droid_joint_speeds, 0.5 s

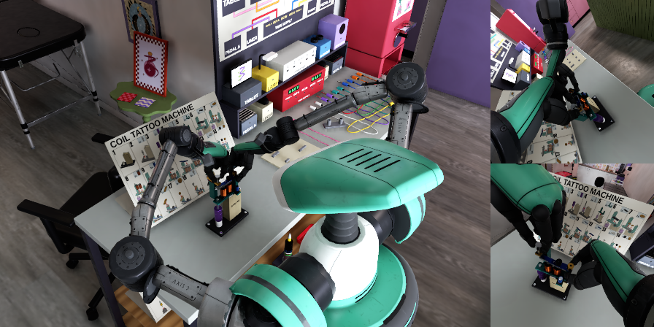R joints -14 132 15 128 87 -17 76, 466 -148 1061, 2 44 -90, 100 4 4, 3, tips 16 34 124, 16 59 126, 7 45 63, -10 43 56, -22 42 51. L joints 95 22 -73 84 110 -74 -33, 463 -73 1110, -1 -4 -100, 10 99 -4, 3, tips 14 -34 125, 16 -60 126, 7 -45 71, -10 -40 65, -21 -40 58. Torso joints 278. Base. Camera -223 566 1950, 51 -56 -65, -74 -67 0

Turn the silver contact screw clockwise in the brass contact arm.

[0.00, 0.00, 0.00, 0.00, 0.00, 0.00, 0.00, 1.00, 0.000, 0.000, 0.000, 0.000, 0.000, 0.000, 0.000, 0.000, 0.000, 0.000, 0.000, 0.000, 0.000, 0.000, 0.000, 0.00, 0.00, 0.00, 0.00, 0.00, 0.00, 0.00, 0.89, 0.000, 0.027, 0.005, -0.002, -0.025, 0.004, 0.000, 0.000, 0.000, 0.000, 0.000, 0.000, 0.000, 0.000, 0.000, 0.000, 0.000, 0.000, 0.000]
